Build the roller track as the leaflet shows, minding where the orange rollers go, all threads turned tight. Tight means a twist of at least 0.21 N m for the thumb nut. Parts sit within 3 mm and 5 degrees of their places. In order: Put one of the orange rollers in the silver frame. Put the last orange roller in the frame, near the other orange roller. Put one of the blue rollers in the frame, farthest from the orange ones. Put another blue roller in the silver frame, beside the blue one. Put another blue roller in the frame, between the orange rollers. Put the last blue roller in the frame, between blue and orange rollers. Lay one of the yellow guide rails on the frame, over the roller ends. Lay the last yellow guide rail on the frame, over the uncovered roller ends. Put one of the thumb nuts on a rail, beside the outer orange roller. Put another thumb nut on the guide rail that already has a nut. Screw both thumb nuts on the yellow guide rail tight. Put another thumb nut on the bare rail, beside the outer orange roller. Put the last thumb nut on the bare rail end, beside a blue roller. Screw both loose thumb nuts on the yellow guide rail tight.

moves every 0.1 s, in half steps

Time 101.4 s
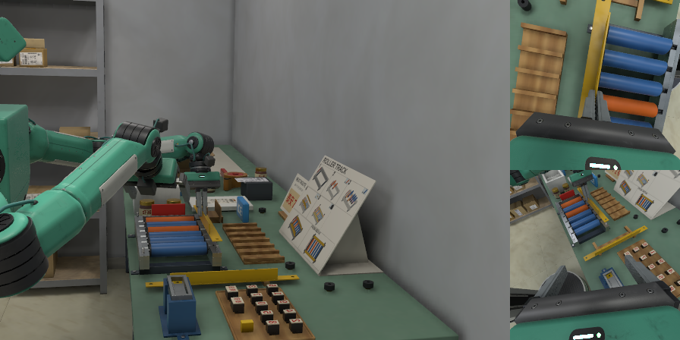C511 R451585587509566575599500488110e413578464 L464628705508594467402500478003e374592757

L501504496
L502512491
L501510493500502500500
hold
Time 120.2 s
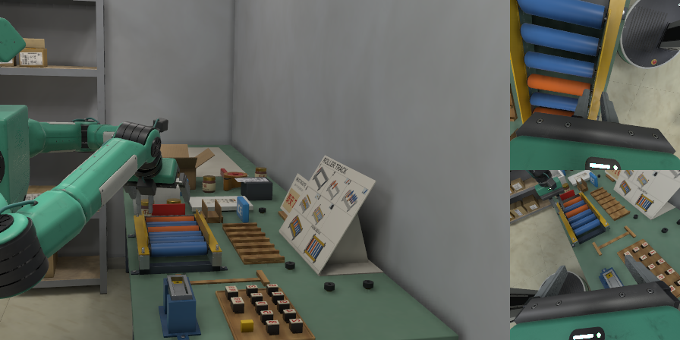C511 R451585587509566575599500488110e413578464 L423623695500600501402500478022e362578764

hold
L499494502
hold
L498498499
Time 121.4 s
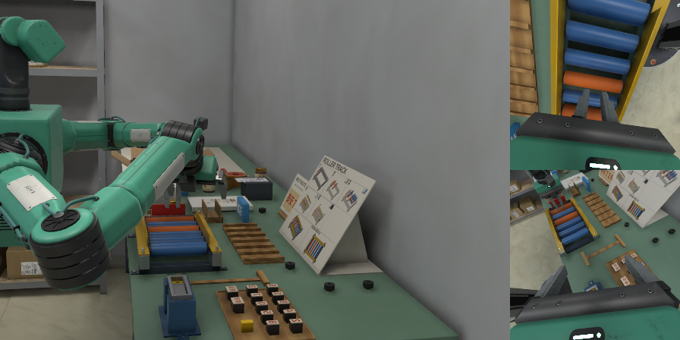C511 R470585597509566575599500488110e434578474 L442622705500600501403500478022e381577774

B560516501
B561516502
B558515502
B553514502
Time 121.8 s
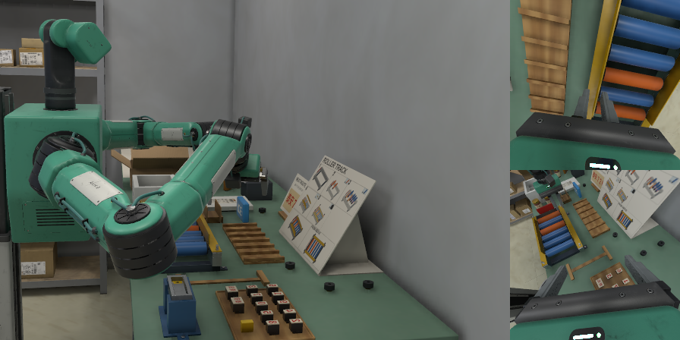C511 R493586610508566574599500489110e457578486 L465622717500600500403500477022e403577786

B546512501
B537509501
B526506501
B515504501
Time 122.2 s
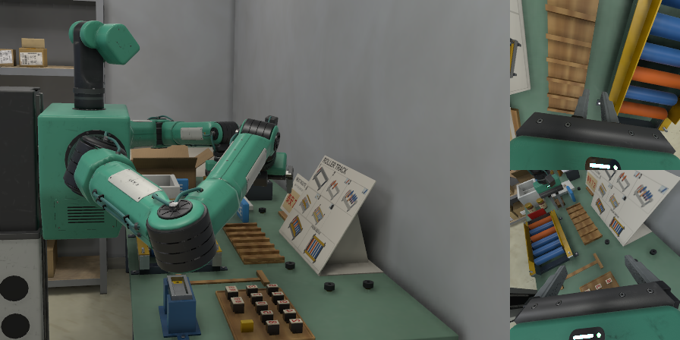C511 R509586618508566574599500489110e472578494 L480622726500600500403500477022e417577794

hold
hold
hold
hold
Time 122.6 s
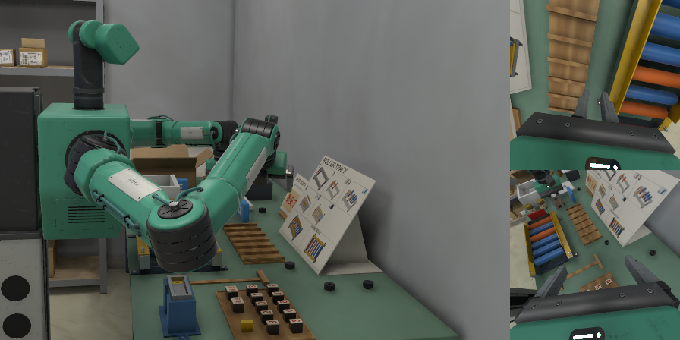C511 R508585618508566575599500489110e473578494 L479621726500600501403500477022e418577794

hold
hold
hold
hold
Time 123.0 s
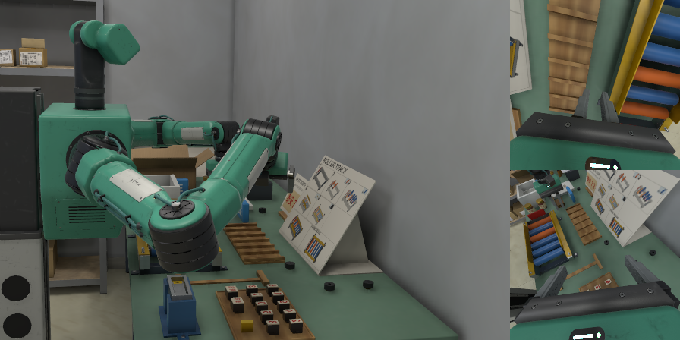C511 R509585618508566575599500489110e473578495 L480622726500600501403500477022e418577794

R509498502497496500460 L497486500
R522500509492490501460 L499470502
R542502516483482501460 L502446504
R555502519479474500463 L504434511500500500522
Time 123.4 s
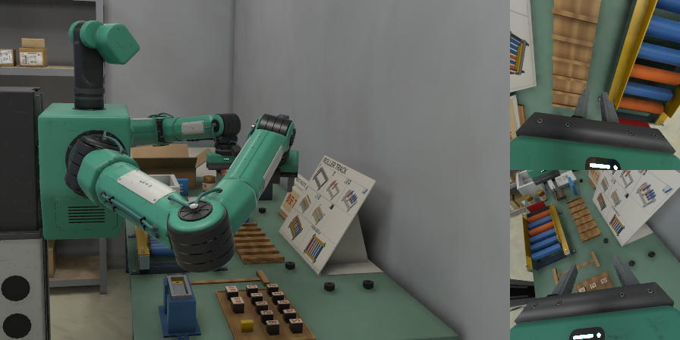C511 R515586620501572569600500498058e480580500 L480614726500600501403500477022e418575794

R562502520476472500500 L511448539500494500500
R562502520474472499500 L519474570500486500500
R564502521474472496500 L524492593500482500500
R564502521476472494500 L528498605500480500500
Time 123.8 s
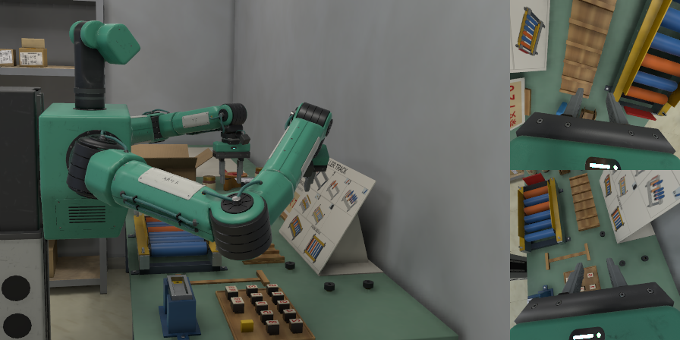C511 R529587624489583554598501519044e496579516 L485609741499600500405500467044e413573796

R564504519475472492500 L532498608500480500500
R562504515475472492500 L532498606500480500500
R559506515477472490500 L532498606501480498500
R556508515477472490500 L531498607501480498500e490494502
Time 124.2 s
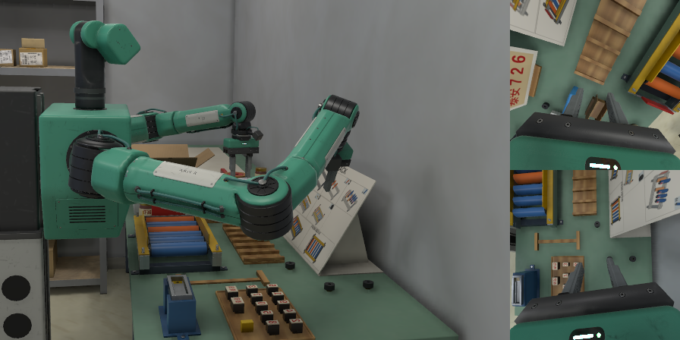C511 R542588628484592537592500539044e507575532 L492609764499600500411499454044e407572797

R553512512478472489500 L531498607501480498500e496490502
R550514510479472487500e527472561 L532498606501480498500e510496498
R549516508479472487500e520464555 L533498604501480498500e515500498
R546516508479472484500e517456550 L533496604501480498500e514498496
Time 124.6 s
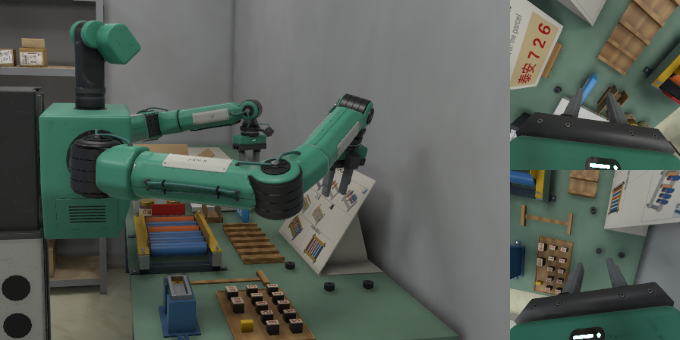C511 R553591631486597519582501557044e512569545 L499609786499600500419499442044e407571797

R544520507480472483500e514466547 L534498607501478498500e532500494
R542522507482472481500 L532502606501476498500
R540524506482472481500 L533514599500472500500
R540526506483472483500 L531524592501470498500
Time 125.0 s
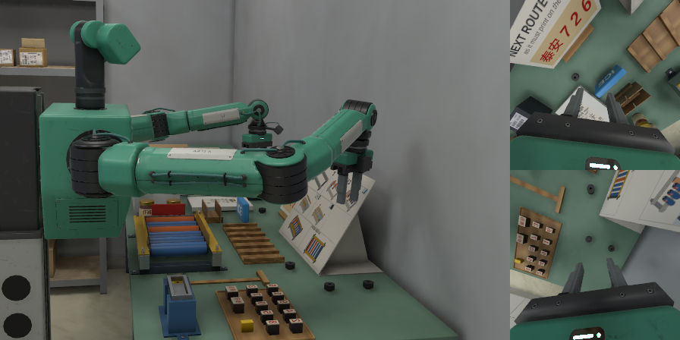C511 R562596633496600503568500573044e515563553 L506611808500600499431499428044e413571796

R542534507489476488500 L526540576501476498500
R542544513495478493500 L521552564503486500500
R542556513500478497500 L517566547503490500500
R542568513501476498500 L513576533503490500500
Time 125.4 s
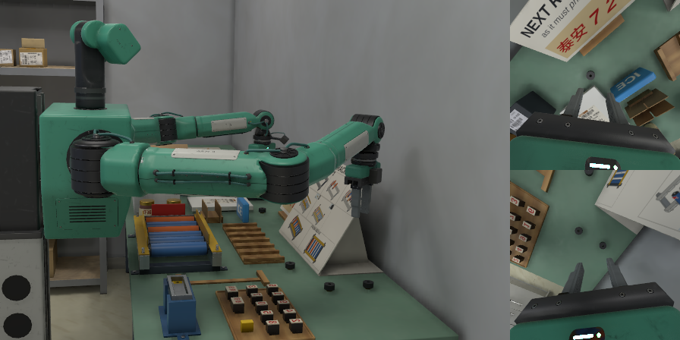C511 R572607636500600500555500583044e516565561 L510623821500600500440499420044e420574794

R536576510500476500500 L507582519501492498500
R527580508500478500500 L503578508501492498500
R519582506501478498500 L500562503501494498500
R514582502501478498500 L498538499501496498500
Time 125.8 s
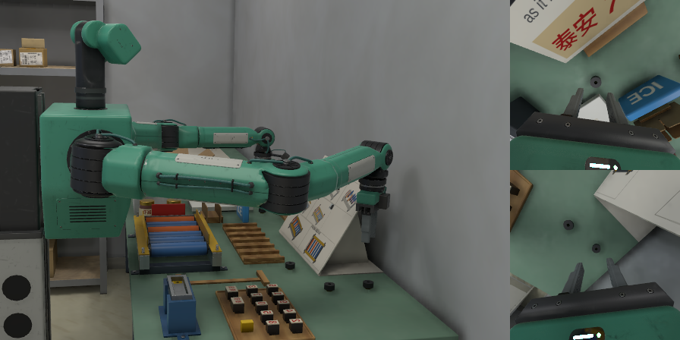C511 R577624638500600500540500591044e517572566 L511639824500600500443500418044e422580792

R508582499501480498500 L498516496
R503578500501482498500 L498502496500498500500
R500560500500486500500
R498538499500490500500
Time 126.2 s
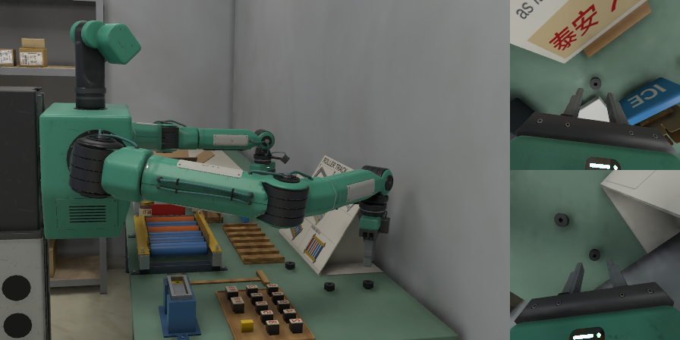C511 R578638638500600500530500595044e516580568 L511640824500600500444500417044e422580792

R500516497
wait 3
L498498499
hold
hold
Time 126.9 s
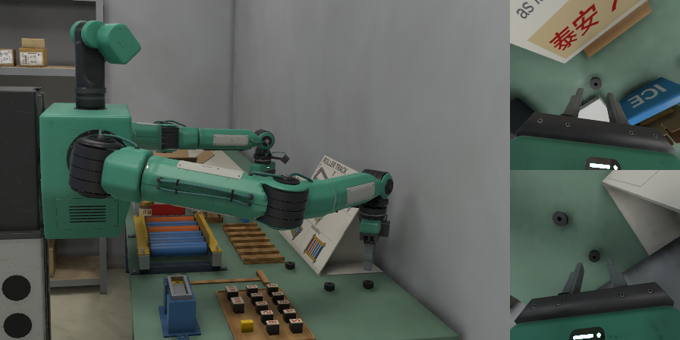C511 R579640638500600500528500596044e516581568 L511640824500600500444500417044e422580792

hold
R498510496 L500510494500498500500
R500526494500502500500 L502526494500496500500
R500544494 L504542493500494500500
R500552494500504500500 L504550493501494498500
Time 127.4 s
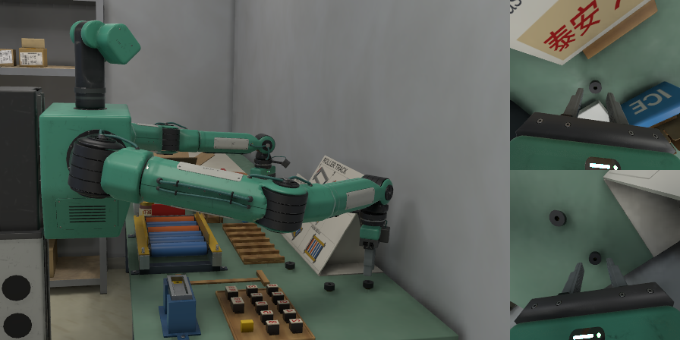C511 R579645638500600500529500596044e516583568 L512645823500600500446500416044e423582792

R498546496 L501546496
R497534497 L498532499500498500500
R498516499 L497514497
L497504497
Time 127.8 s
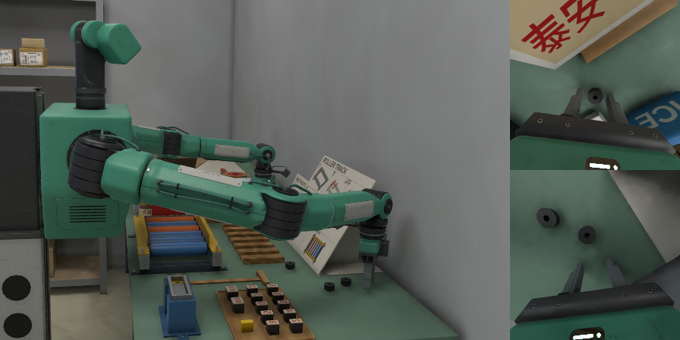C511 R579653637500600500530500595044e515587569 L512653823500600500448499414044e424585791

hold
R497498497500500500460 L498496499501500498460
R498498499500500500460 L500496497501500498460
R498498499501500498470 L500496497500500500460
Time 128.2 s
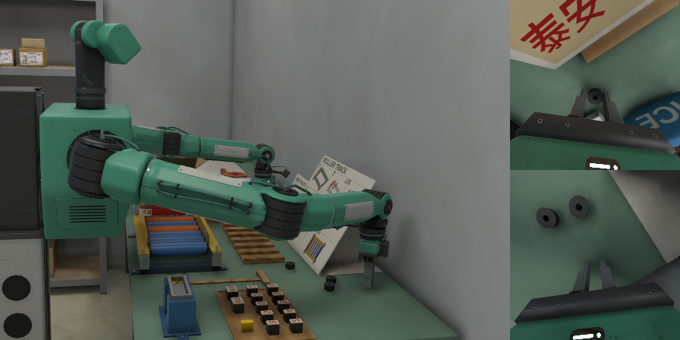C511 R579653637500600500530500595008e515587569 L512653823500600500448500414025e424585791

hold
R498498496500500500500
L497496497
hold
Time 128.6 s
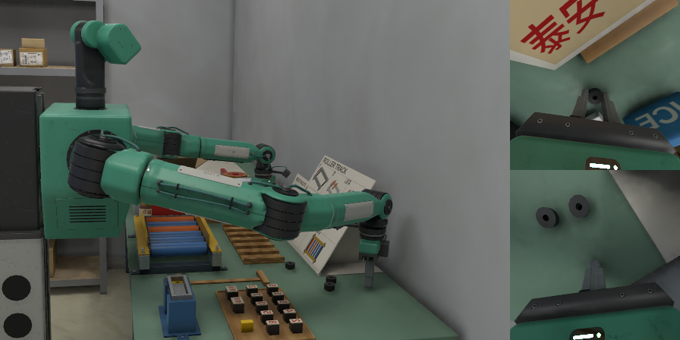C511 R579653637500600500530500595000e515587569 L512653823500600500448500415025e424585791

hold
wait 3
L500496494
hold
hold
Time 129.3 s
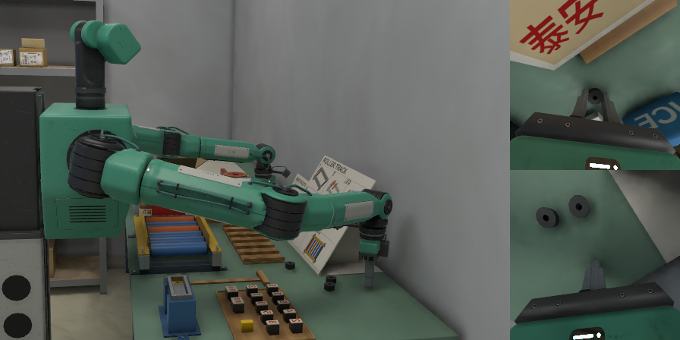C511 R579653637500600500530500595000e515587569 L512653822500600500448500414025e424585791

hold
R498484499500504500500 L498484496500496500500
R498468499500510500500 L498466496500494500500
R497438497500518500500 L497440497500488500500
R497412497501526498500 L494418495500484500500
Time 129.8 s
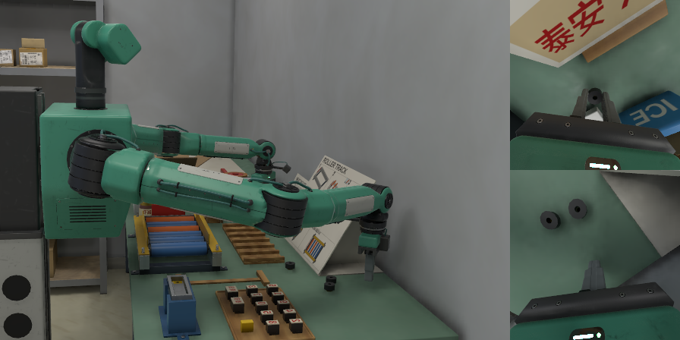C511 R579647637500600500537500593000e516584568 L512647822500600500452500412025e423583791

R493396499501532498500 L486402485500480500500
R484398500500536500540 L478400473500476500500
R472418505499538502540 L472418462500476500500
R460442510500538500540 L469440457500478500500
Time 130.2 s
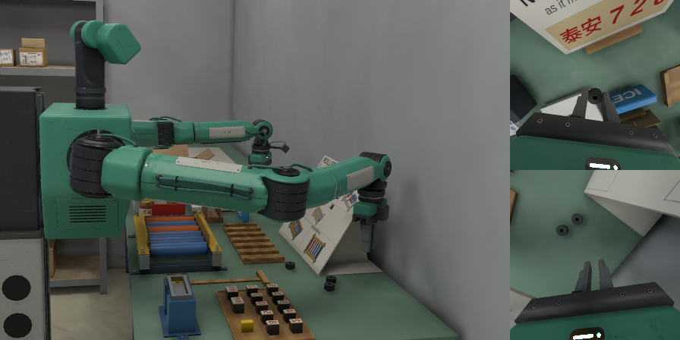C511 R576627638500600500559500581025e516575566 L509628818501600500467500406025e417577794

R447468512500538500519 L466464457499474502500
R440484511502538501500 L466476454499466502500
R440498514502538501500 L458486442499462502500
R444508512500538500500 L449490431500464500500
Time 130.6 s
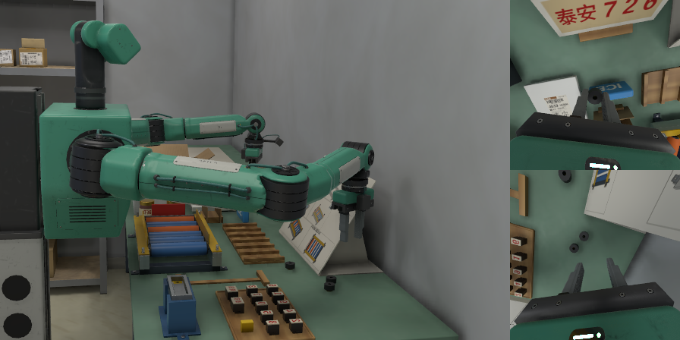C511 R565623641500600500578500562044e516575561 L501623808500600500489500401025e408575797

R448520510500538500500 L440494423500464500500
R455532508502536501500 L435496416500462500500
R468554506502532501500 L434498412499462502500
R479570503500528500500 L435498411497462500500
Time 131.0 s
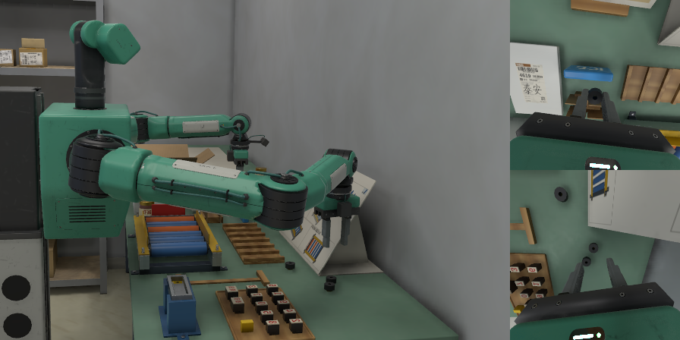C511 R556630643500600500592500540044e515580559 L488622792500600501515501401025e395574798

R489562501500522500500 L435500411497462500500
R496540499500514500500 L435498411499462502500
R498518499 L434498412499462502500
R498506499500502500500 L434498412500460500500
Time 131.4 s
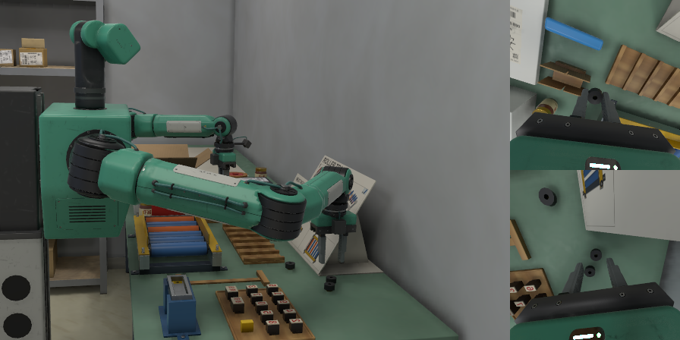C511 R555640644500600500596500530044e514584559 L477623776500600501538501408025e385571799

L435498411498460499500
L436498412497462500500
L441500422499466502500
L452502436499472502500
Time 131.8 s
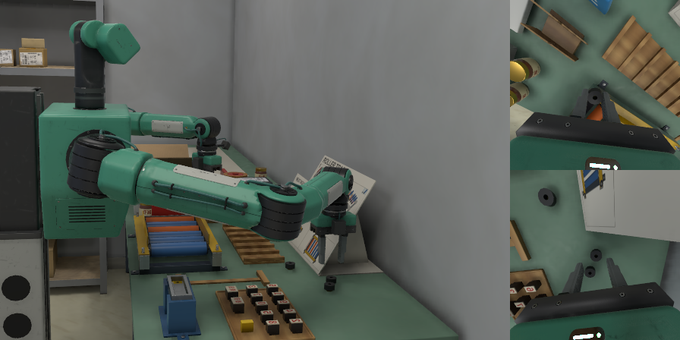C511 R555640644500600500596500529044e514585559 L462623757500600500565500424025e378569798

L470508458499480502500
L484512475499488502500
L494510489
hold
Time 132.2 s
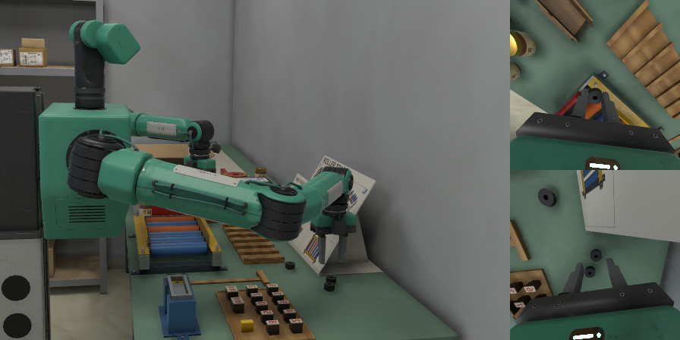C511 R555640644500600500596500529044e514585559 L458625751499600500572500431025e377569798

hold
hold
R500512497500502500500 L498496499501500498500
R500526497500506500500
R500544497500508500500 L498498496
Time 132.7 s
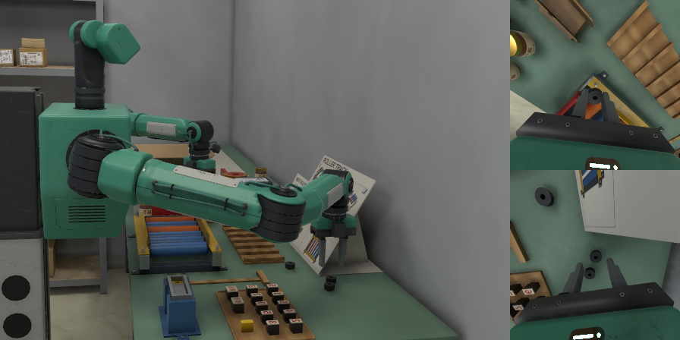C511 R555643644500600500596500528044e514586560 L458625751500600500572500431025e377569798

R501550496500508500500
R500548497
R498534499 L498498499
R498518499
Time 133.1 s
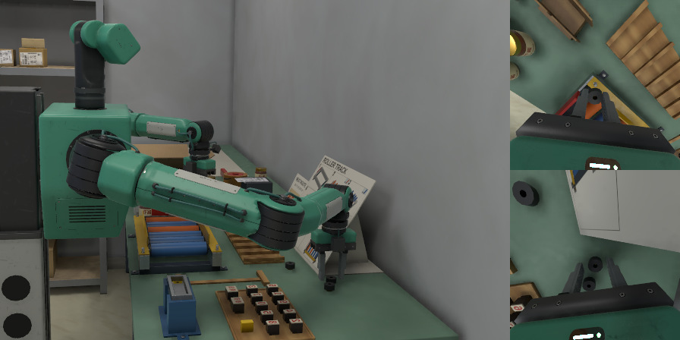C511 R555652644500600499597500524044e513590561 L458625751500600500572500430025e377569798

hold
R500498497
R500498497501500498460
R498498499501500498460
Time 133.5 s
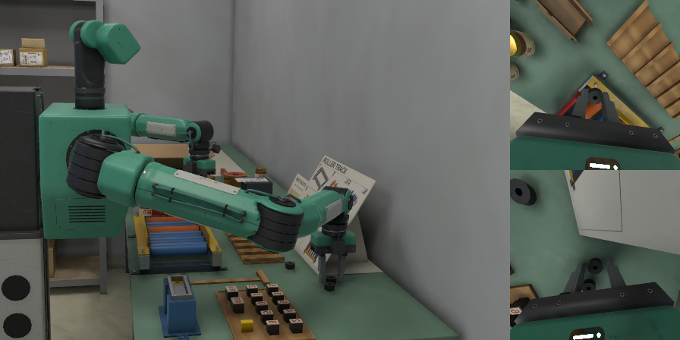C511 R555653644500600500597500524041e513591560 L458625751500600500572500430025e377569798

R498498499500500500470
hold
hold
hold
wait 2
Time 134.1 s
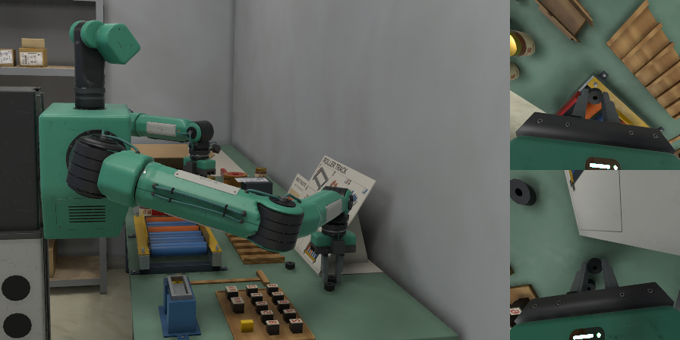C511 R555653644500600500597500524025e513591561 L458625751500600500572500430025e377569798

R497486497500498500500
R497468497500494500500
R498440499500488500500
R494420498502482501500
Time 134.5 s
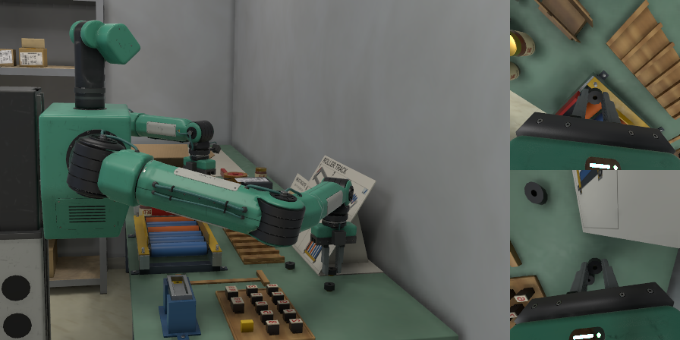C511 R555645644500600500595500530025e514588560 L458625751500600500572500430025e377569798

R482404503502478501500
R468402503500478500500
R457420507500478500500
R451444507500478500500
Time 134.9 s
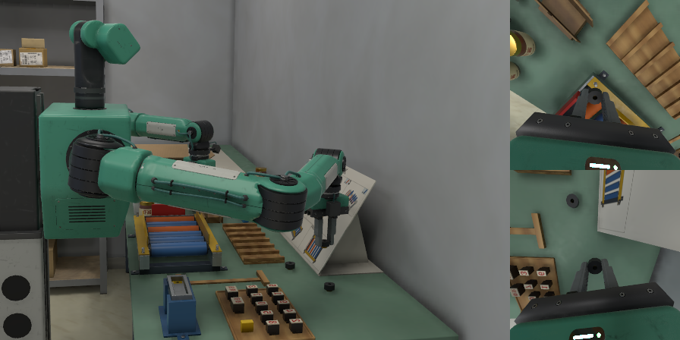C511 R548627645500600500589500545025e515579558 L458625751500600500572500430025e377569798

R448466508500472500500
R444476509500466500500
R430486513500462500500
R415492518500462500500
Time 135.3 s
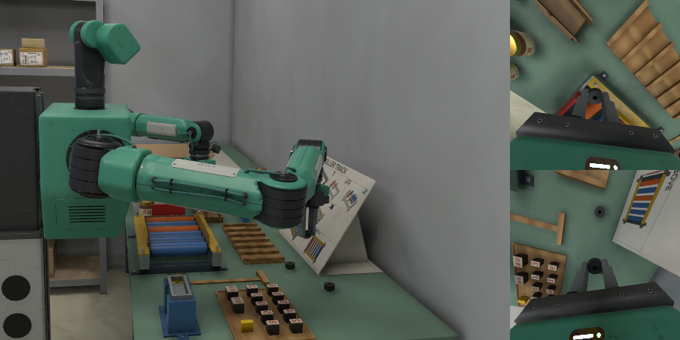C511 R536623648501600500576499565025e515577557 L458625751500600500572500430025e377569798

R402496520500462500500
R396498521499462502500
R394498521499462502500
R394500521500462503500
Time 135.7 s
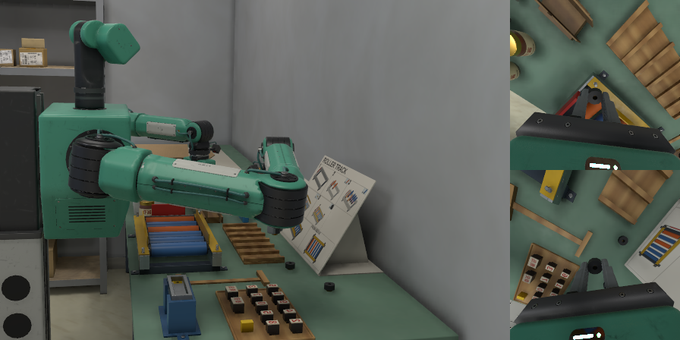C511 R514623653501600500555500583025e515578560 L458625751500600500572500430025e377569798

R394500521502462501500
R394500521500462500500
R395498519500462500500
R395498519500462500500
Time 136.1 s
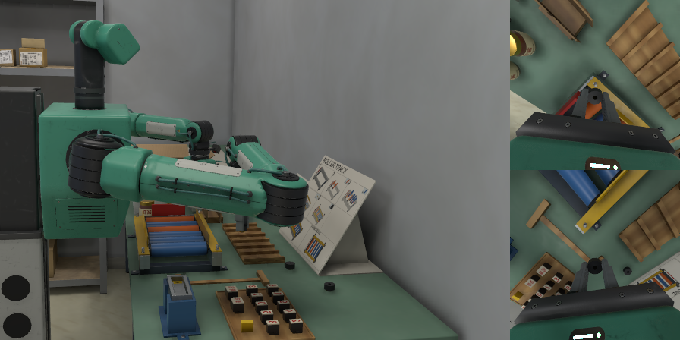C511 R493623657501600500530500595025e516579567 L458625751500600500572500430025e377569798

R406498519500466500500
R423500515499472502500
R450506509500480503500
R472514505502488501500
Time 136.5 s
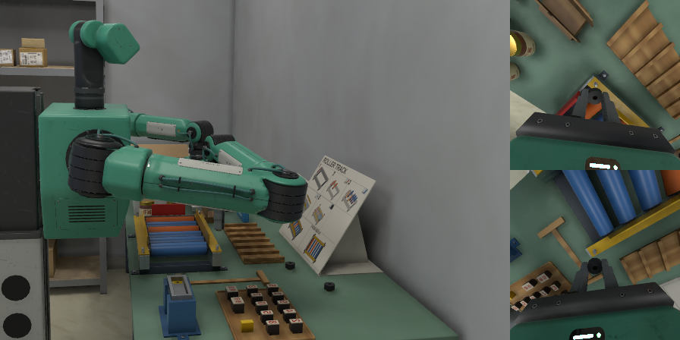C511 R479624660500600500512500599025e517580576 L458625751500600500572500430025e377569798

R487510499
hold
hold
hold
R501516498 L500514497
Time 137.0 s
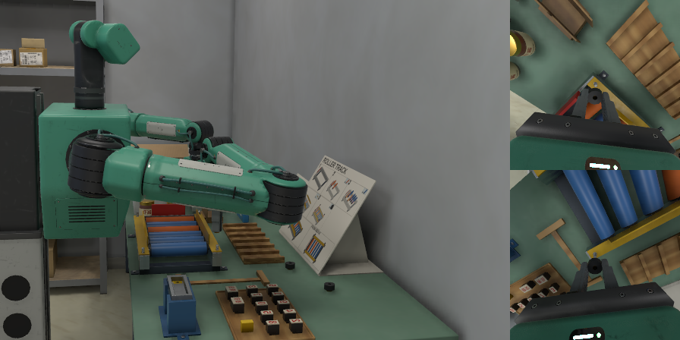C511 R478625660500600500511500599025e517581576 L458625751500600500572500430025e377569798

R503530497 L500528497
R503536497 L500536497
R503530497 L500530497
R500518497 L500518497
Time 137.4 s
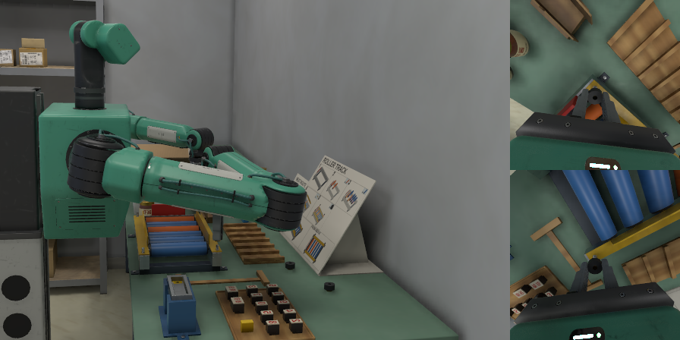C511 R479631660500600500511500599025e516584575 L458632751500600500572500430025e378570798

R498506499
hold
L497498497
hold
R497500497 L497500497
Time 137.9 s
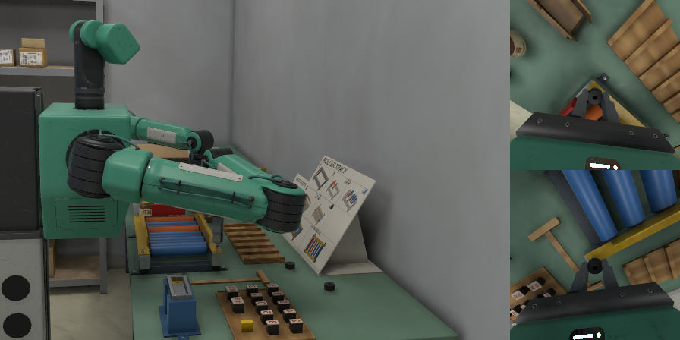C511 R479632660500600500511500599025e516585575 L458632751500600500572500430025e378571798

R495502496 L497502497
R495508496 L497508497
R498514496 L498512499
R500516497 L500516497
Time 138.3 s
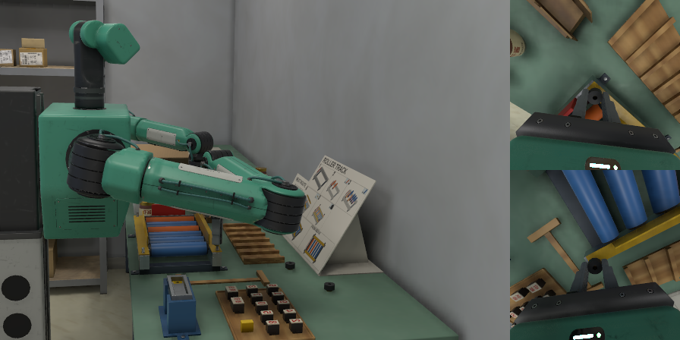C511 R478634660500600500511500599025e516586575 L458634750500600500572500430026e378571798

R500520497 L500520497
L500522497
hold
hold
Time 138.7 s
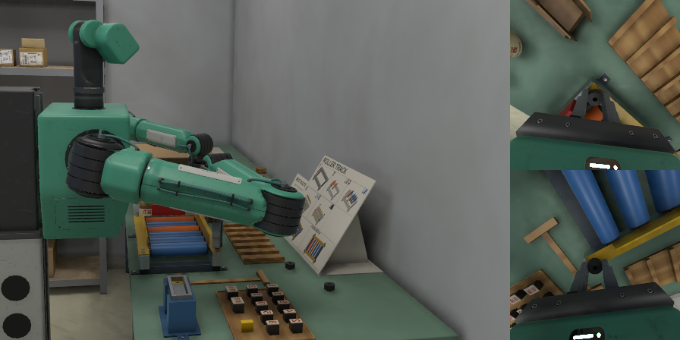C511 R478636660500600501511499599025e515587575 L458636750500600500572500430026e378571798

hold
R498504496499538502500 L497496497500542500500
R498504496499578502500 L497496497500586500500
R498504496500598500500 L497496497500608500500
